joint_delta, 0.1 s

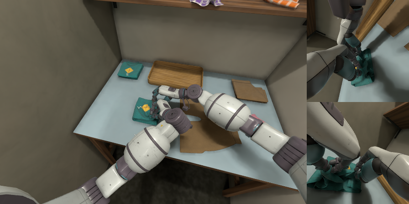R joints 51 35 -62 87 105 -30 -53, 674 29 861, 9 49 -87, 39 78 49, 0, tips 22 51 151, 31 69 154, 6 67 153. L joints 23 7 -45 109 -41 -98 33, 570 35 863, 12 50 -86, -97 -12 -20, 0, tips 22 -50 152, 30 -70 155, 6 -65 153. Torso joints 554. Base. Camera 123 6 1529, 63 5 -78, 8 -100 0

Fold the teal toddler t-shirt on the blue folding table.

R488499512495511497476500t502517493i499487495m500495498 L499495495489494502505500t502481492i499516494m500503498 B500500500
